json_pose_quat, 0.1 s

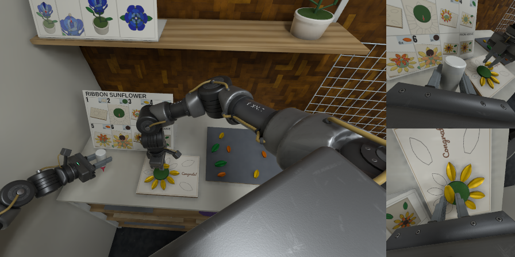R 496 -91 65, -1 -1 -100, -83 55 0, 22. L 611 107 134, 35 -84 -42, -92 -38 0, 36. Base. Head -29 51. Camera 117 -37 775, 54 -31 -78, -49 -87 0
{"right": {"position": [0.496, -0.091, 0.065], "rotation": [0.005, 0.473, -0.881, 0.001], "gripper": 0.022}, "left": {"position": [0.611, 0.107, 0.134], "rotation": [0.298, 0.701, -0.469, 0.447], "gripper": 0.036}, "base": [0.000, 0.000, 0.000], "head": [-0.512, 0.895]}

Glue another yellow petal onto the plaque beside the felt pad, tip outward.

{"right": {"position": [0.517, -0.038, 0.053], "rotation": [0.002, 0.473, -0.881, 0.002], "gripper": 0.013}, "left": {"position": [0.611, 0.106, 0.134], "gripper": 0.027}, "head": [-0.509, 0.895]}
